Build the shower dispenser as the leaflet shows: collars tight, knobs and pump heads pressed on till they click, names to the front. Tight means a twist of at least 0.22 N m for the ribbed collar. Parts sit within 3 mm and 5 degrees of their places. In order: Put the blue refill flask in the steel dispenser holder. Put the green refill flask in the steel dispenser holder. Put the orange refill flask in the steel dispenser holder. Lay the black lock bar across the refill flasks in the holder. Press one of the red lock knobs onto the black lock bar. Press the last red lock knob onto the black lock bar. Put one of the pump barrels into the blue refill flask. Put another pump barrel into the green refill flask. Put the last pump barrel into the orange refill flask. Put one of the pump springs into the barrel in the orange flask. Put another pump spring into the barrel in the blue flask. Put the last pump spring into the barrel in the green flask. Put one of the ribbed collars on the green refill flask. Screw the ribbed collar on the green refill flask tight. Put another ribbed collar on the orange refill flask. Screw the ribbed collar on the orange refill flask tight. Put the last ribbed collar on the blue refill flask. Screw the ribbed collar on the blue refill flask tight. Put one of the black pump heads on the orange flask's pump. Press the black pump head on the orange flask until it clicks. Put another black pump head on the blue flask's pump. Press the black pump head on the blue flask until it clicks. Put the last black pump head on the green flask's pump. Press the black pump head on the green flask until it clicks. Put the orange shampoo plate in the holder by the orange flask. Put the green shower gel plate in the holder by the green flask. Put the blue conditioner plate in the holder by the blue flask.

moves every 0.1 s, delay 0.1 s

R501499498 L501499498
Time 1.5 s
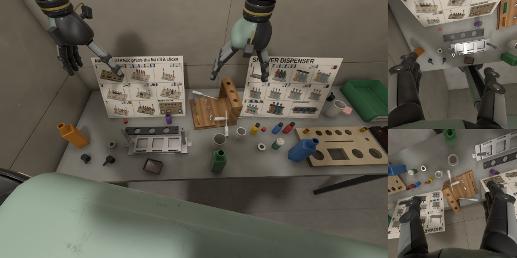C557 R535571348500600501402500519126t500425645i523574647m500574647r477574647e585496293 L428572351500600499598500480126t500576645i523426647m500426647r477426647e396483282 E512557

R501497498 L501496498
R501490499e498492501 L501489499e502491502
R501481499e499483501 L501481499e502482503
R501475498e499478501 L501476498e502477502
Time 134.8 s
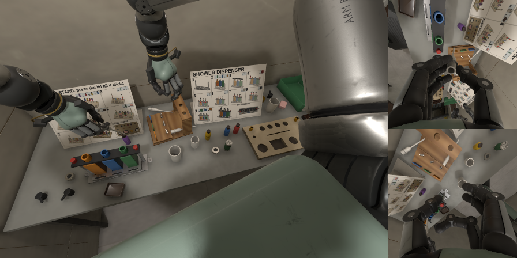C554 R475595359500600500587500451040t500470645i523528646m500528646r477479597e545504337 L419600326511597520472483595014t500515645i523491645m500483647r477494645e379508246 E474555

L471492489474503510500m500511496
L482503493483502507500t500494498
L493511496492500503500r500499500e513500518
L497511497497500501500
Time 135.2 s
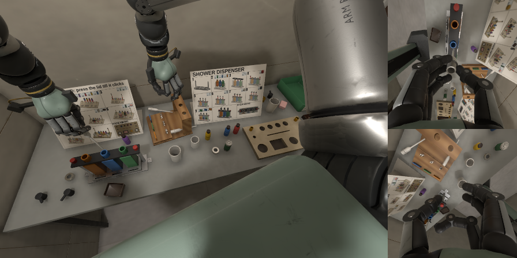C555 R475595359500600500587500451040t500470645i523528646m500528646r477479597e545504337 L410601322502600494475506597014t500515645i523491645m500483647r477494645e389503257 E474555

L499505498
hold
hold
L501500499
hold
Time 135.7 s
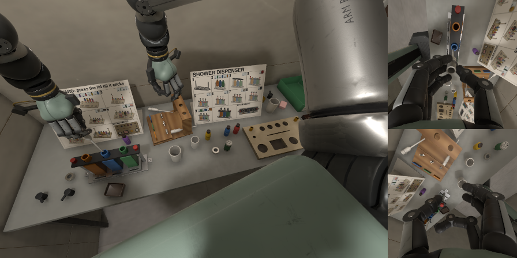C554 R475595359500600500587500451040t500470645i523528646m500528646r477479597e546504337 L410602322502600494475507597014t500515645i523491645m500483647r477493645e389504258 E474555

hold
L501499499501500501500
L500501498501500502500
L500505498
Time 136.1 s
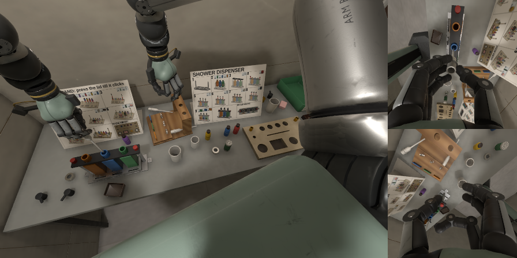C554 R475595359500600500587500451040t500470645i523528646m500528646r477479597e546504337 L410602322501600494475506597014t500515645i523491645m500483647r477493645e389504258 E474555

L501512499
L501520499
L500527499e494520509
L501531499e491527509
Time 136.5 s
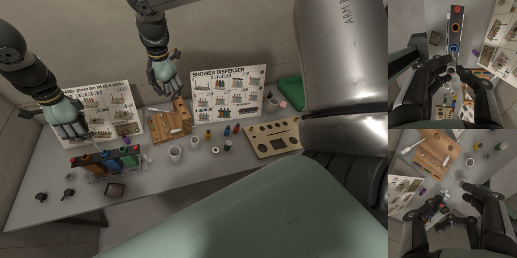C554 R475595359500600500587500451040t500470645i523528646m500528646r477479597e545504337 L409609322500600494475506597014t500515645i523491645m500483647r477493645e388509260 E474555

L500533499
L500529499
L501522499
L502515499
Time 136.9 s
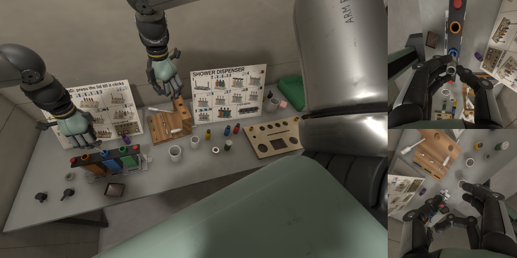C554 R476595359500600500587500451040t500470645i523528646m500528646r477479597e546504337 L409621322500600494475506597014t500515645i523491645m500483647r477493645e386516263 E474555

L501509499
L500504499
L500501499
hold
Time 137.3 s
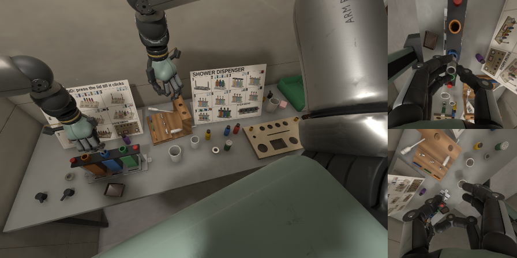C554 R475595359500600500587500451040t500470645i523528646m500528646r477479597e546504337 L409626322500600494475506597014t500515645i523491645m500483647r477493645e385519264 E474555

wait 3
L501499499
L502499499
hold
hold
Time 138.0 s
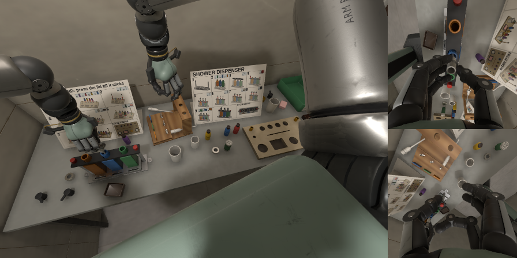C554 R475595359500600500587500451040t500470645i523528646m500528646r477479597e546504337 L410627322500600494475506597014t500515645i523491645m500483647r477493645e385519264 E474555

hold
L501501499
L501504499
L501508499
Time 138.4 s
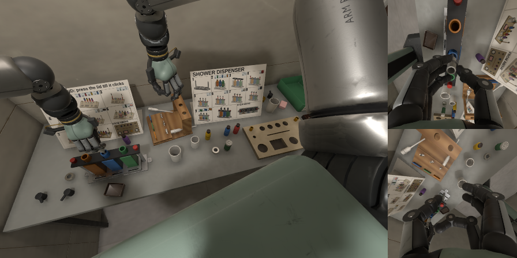C554 R475595359500600500587500451040t500470645i523528646m500528646r477479597e546504337 L410627322500600494475506597014t500515645i523491645m500483647r477493645e385520265 E474555

L501511499e499510504
L501512499e497515504
L500512499e497516504
L500512499
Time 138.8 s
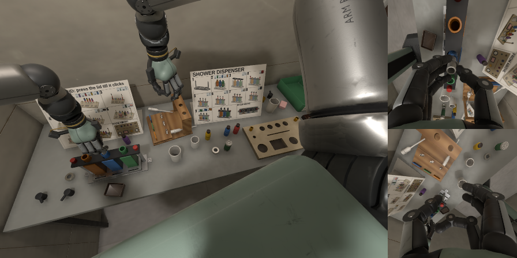C554 R475595359500600500587500451040t500470645i523528646m500528646r477479597e546504337 L410633322500600494475506597014t500515645i523491645m500483647r477493645e384525266 E474555

L501511499
L501508499
L501506499
L501503499
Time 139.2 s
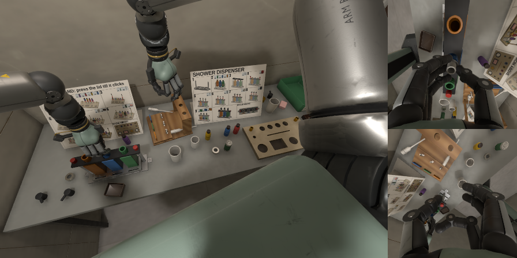C554 R475595359500600500587500451040t500470645i523528646m500528646r477479597e546504337 L410637322500600494475506597014t500515645i523491645m500483647r477493645e384528267 E474555

hold
hold
Lt500495498m500508497
L500500499t500498499m500503499
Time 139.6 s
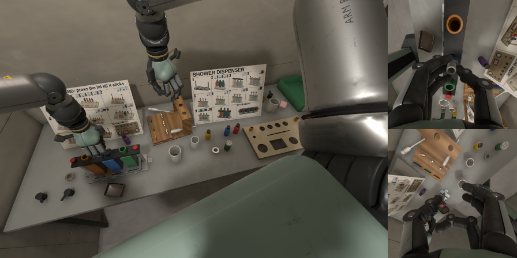C554 R476595359500600500587500451040t500470645i523528646m500528646r477479597e546504337 L410638322500600494475506597014t500515645i523491645m500483647r477493645e384528267 E474555

Lt500501500m500499500
L501499499i500499500r500499500
Lt500501500i500498500m500499500r500498500
Lt500501500
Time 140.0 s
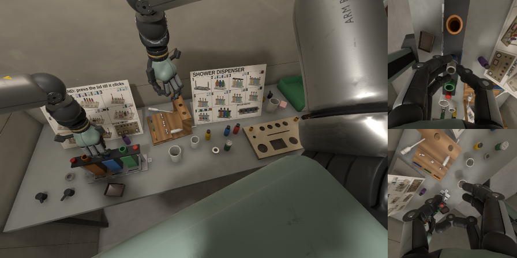C554 R475595359500600500587500451040t500470645i523528646m500528646r477479597e546504337 L410638322500600494475506597017t500516645i523490645m500481647r477492645e384528267 E474555

Lt500503500i500496500m500497500r500496500
Lt500506500i500492501m500495500r500491501
Lt500508499i500490501m500494499r500488501
Li500491501m500496499r500490501
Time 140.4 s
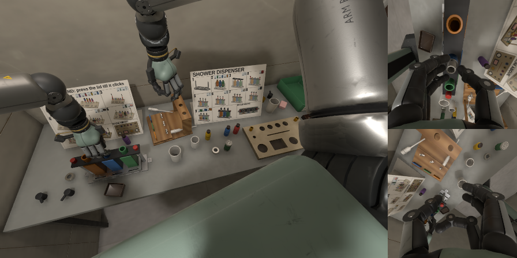C554 R475595359500600500587500451040t500470645i523528646m500528646r477479597e546504337 L410638322500600494475506597024t500520645i523485646m500478647r477486646e384528267 E474555

Lt500503500m500499500
Lm500501500
Lm500502500
Lr500499500
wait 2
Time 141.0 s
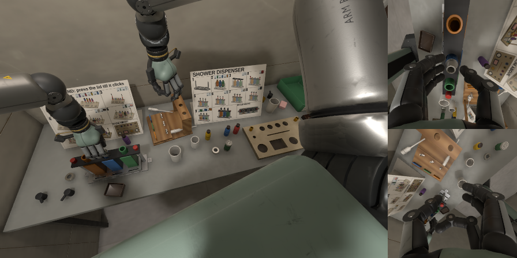C554 R475595359500600500587500451040t500470645i523528646m500528646r477479597e546504337 L410638322500600494475506597029t500524645i523478647m500477647r477478646e384528267 E474555

R499504500501508500500t500503500i500498500m500497500r500532543 L500491499
R497508501501516499500i500499500m500499500r500546550 L498482498
R495512501501523499500t500501500r500544538 L492475498501500500500
R494515502502529499500t500501500i500499500m500499500r500526513 L484473497502500500500
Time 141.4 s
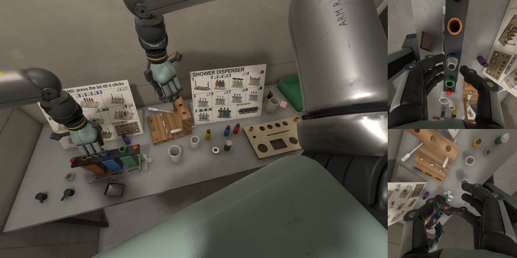C554 R474598359501600501575500434036t500472645i523527646m500526646r477515644e543507338 L408631322500600495475505597029t500524645i523478647m500477647r477478646e383525264 E474555

R493517503502532499500 L478475496503500500500
R492517503503533499500r500504501e484511502 L476480496503500500500
R493517503503534499500i500499500e485507500 L481486497502500501500
R494516504503534500500r500501500e485511502 L488491498502500501500
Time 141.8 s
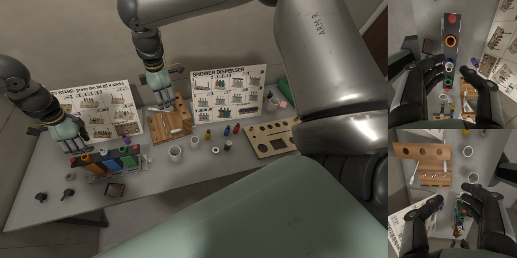C554 R471606361503600503534502406035t500473645i523526646m500525646r477525647e538512340 L399623321500600499475501597029t500524645i523478647m500477647r477478646e379520256 E474555

R494517504503533500500e487516504 L494494499
R494518503503533500500e486518504 L498497499
R494517503503533501500e486516503 L500498499
R494517504504533501500e485510500
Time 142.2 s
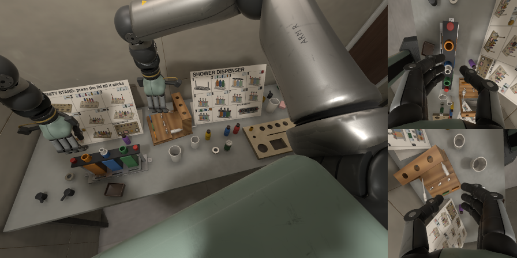C554 R467614363505600505484506402035t500473645i523525646m500525646r477525647e532518341 L397621321500600500475500597029t500524645i523478647m500477647r477478646e378519254 E474555

R494517503504533500500e483511499 L501499499
R493517503504534501500e484517501
R493518503504534501500
R494517504504533501500
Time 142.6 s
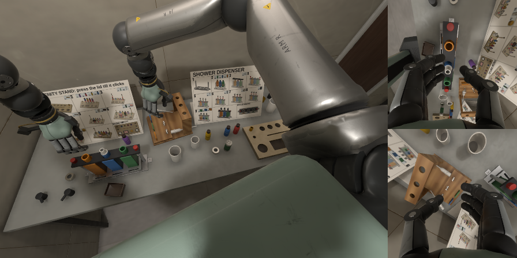C554 R464622365507599507437510423035t500473645i523525646m500525646r477525647e526524342 L397621321500600500475500597029t500524645i523478647m500477647r477478646e378520255 E474555

R494517504505533502500
R494517503505534502500e484513497
R494517503505533502500e481511495
R493516503505533502500e483515496
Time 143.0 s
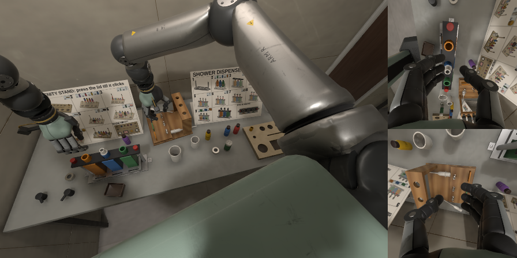C555 R461629367509599509410512458035t500473645i523525646m500525646r477525647e522529341 L397621321500600500475500597029t500524645i523478647m500477647r477478646e378519254 E474555

R493517503505533502500
R493517504505533503500
R494518503506533503500e484519495
R495517504506533503500e483514493
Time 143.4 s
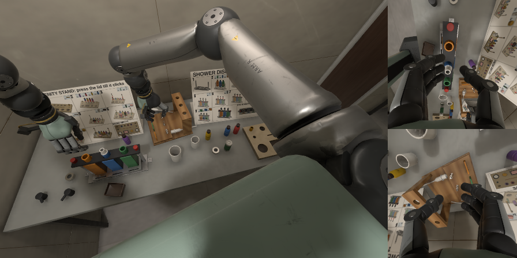C554 R458637369511599511401510507035t500473645i523525646m500525646r477525647e516537340 L397621321500600500475500597029t500524645i523478647m500477647r477478646e378519255 E474555

R494517503506533503500
R494517503506533503500
R493517503506533504500
R493517504507533504500
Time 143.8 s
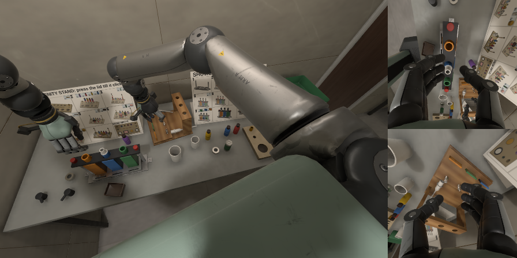C554 R454646371513598514420502560035t500473645i523525646m500525646r477525647e509547337 L397621321500600500475500597029t500524645i523478647m500477647r477478646e378519255 E474555

R495518504507533504500
R498519503506531504500
R510522502505526503500
R522524501504520503500
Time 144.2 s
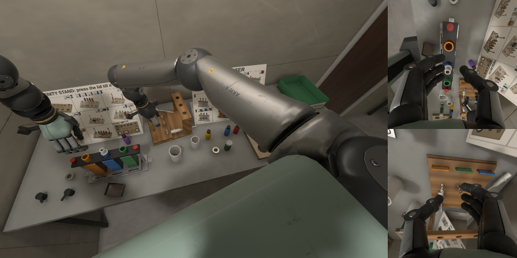C554 R454655373515598516455493589035t500473645i523525646m500525646r477525647e506556334 L397621321500600500475500597029t500524645i523478647m500477647r477478646e379519255 E474555

R526520501503511502500
R521511500e515504509
R513505498e507500504
R507502498
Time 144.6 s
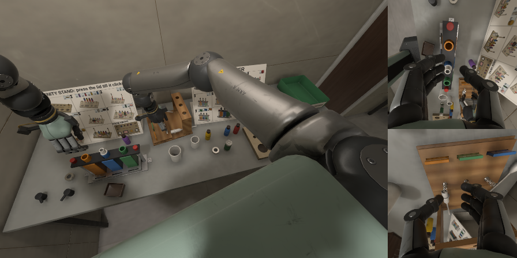C555 R462661373515597517464490593035t500473645i523525646m500525646r477525647e513558338 L397621321499600500475500597029t500524645i523478647m500477647r477478646e378519254 E474555

hold
hold
hold
R502499500
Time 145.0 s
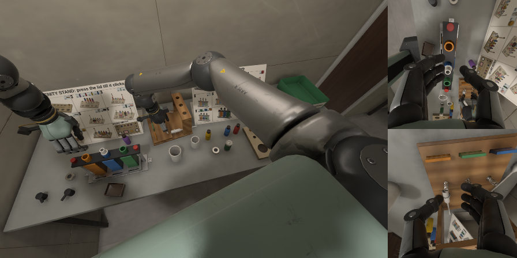C554 R462662373515597517464490593035t500473645i523525646m500525646r477525647e514559339 L397622321500600500475500597029t500524645i523478647m500477647r477478646e378520255 E474555

hold
hold
hold
R502499499
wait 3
R512501499500501500500
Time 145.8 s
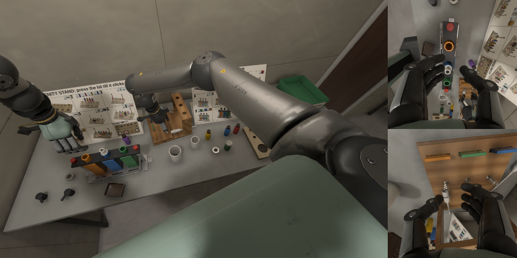C554 R463662373515597517464490593035t500473645i523525646m500525646r477525647e514559339 L397621321500600500475500597029t500524645i523478647m500477647r477478646e378520255 E474555

R522505499
R528514500500501500500
R528521499
R523523499
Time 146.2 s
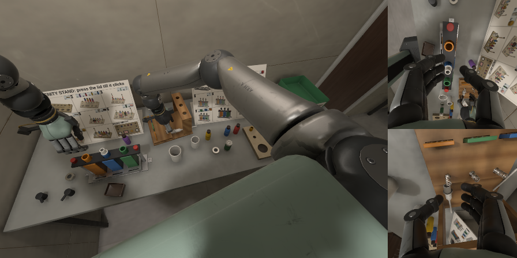C554 R471666374516597517465490593035t500473645i523525646m500525646r477525647e523561343 L397621321500600500475500597029t500524645i523478647m500477647r477478646e378520255 E474555

R515520501
R510518501
R505514501
hold
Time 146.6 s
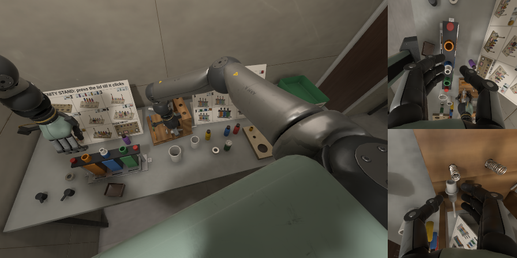C554 R477675374516597516465490593035t500473645i523525646m500525646r477525647e525566343 L397621321500600500475500597029t500524645i523478647m500477647r477478646e378520255 E474555

R501501500
hold
hold
R501499499
hold
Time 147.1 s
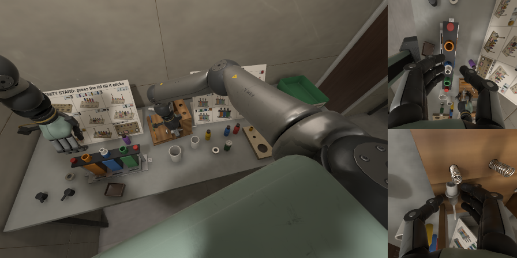C554 R477676375516597516465490593035t500473645i523525646m500525646r477525647e525566343 L397621321500600500475500597029t500524645i523478647m500477647r477478646e378520255 E474555

hold
hold
Rt500499500m500497501
Rt500507501
Rt500505502m500497501
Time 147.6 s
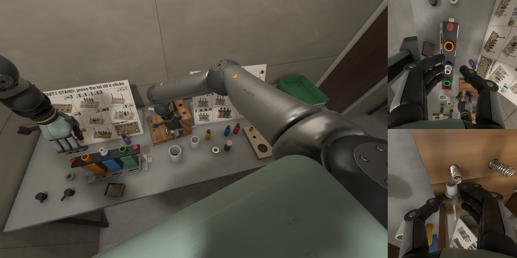C554 R477676374516597516465490593034t500473645i523525646m500524647r477525647e525566343 L397621321500600500475500597029t500524645i523478647m500477647r477478646e378520255 E474555

Rm500497501
R501499500m500496500
Rt500501500m500495500
Rm500495500
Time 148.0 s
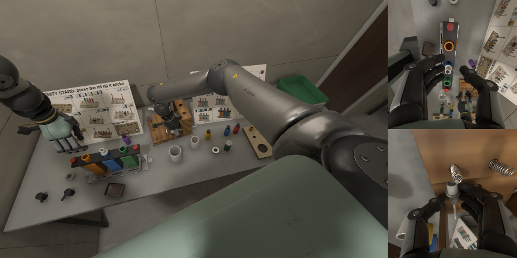C554 R477676374516597516465490593026t500477646i523525646m500520648r477525647e525566343 L397621321500600500475500597029t500524645i523478647m500477647r477478646e378520255 E474555

Rm500495500
Rm500494499
Rm500494499
Rm500494499
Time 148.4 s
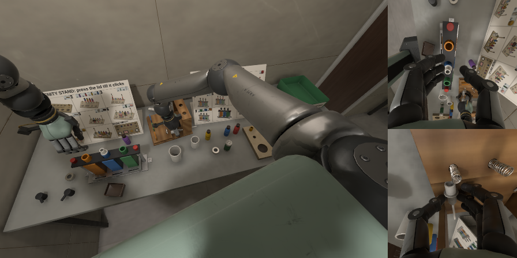C554 R477676374516597516465490593019t500478646i523525646m500514647r477525647e525566343 L397621321500600500475500597029t500524645i523478647m500477647r477478646e378520255 E474555

Rm500494499
Rm500494498
Rm500493497
R501498499m500492497 Lt500502500i500498500m500499500r500499500
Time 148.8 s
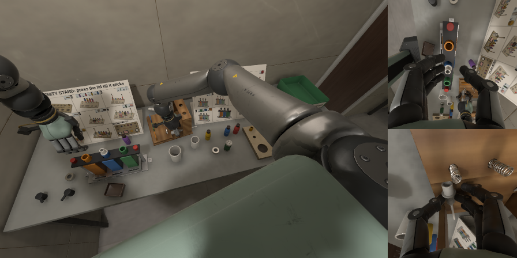C554 R477676374516597516465490593016t500477646i523525646m500510647r477525647e525566343 L397621321500600500475500597029t500524645i523478647m500477647r477478646e378520255 E474555

R501488498e496491502 Lt500503500i500497500m500498500r500497500
R500477498m500493497
R499470498m500493497
R497469497m500493497
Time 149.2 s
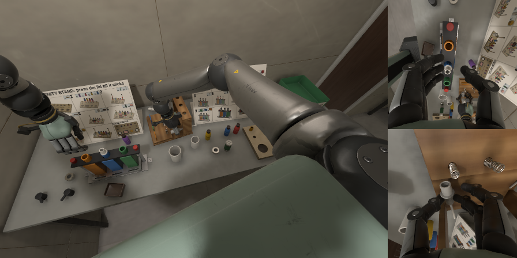C554 R477669374515597517465489593015t500475647i523525646m500508646r477525647e527560344 L397621321500600500475500597033t500526645i523475647m500476647r477475646e378519254 E474555

R483471494
R468477490500500499500 L502499499501499499500
R458480488 L507500498505495497500
R453481485500500500500 L514500497509491495500
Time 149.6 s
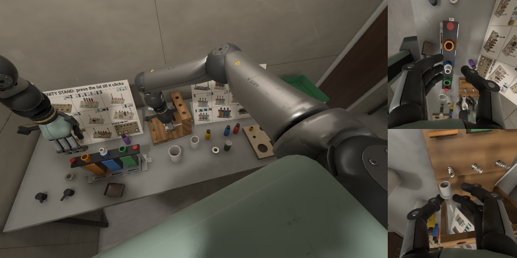C555 R467658371516597517465490593015t500475647i523525646m500507646r477525647e516556341 L397621321501600502473499596034t500527645i523475647m500475647r477475646e376520252 E474555

R455480482501498505500e469492486 L522499495514486492500
R463480480503496510500e493490498 L528498495517483489500
R482483482504493515500e526497515 L528498496516483489500
R498487483504491519500e553507524 L526498498514485489500e486516472
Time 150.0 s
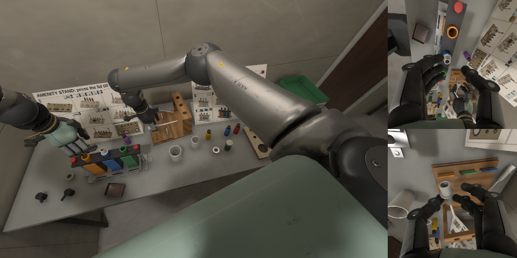C554 R449650364505598520462484591015t500475647i523525646m500507646r477525647e516552341 L408621320511596524452484586034t500527645i523475647m500475647r477475646e369527239 E474555

R506488486505491521500e564514523 L527499499514486488500e488518474
R506486483508489525500e571515518 L529500498515485485500e487523469
R505485478510488528500e575514512 L531501496517483481500e488529467
R504484476511488529500 L532500495517483479500
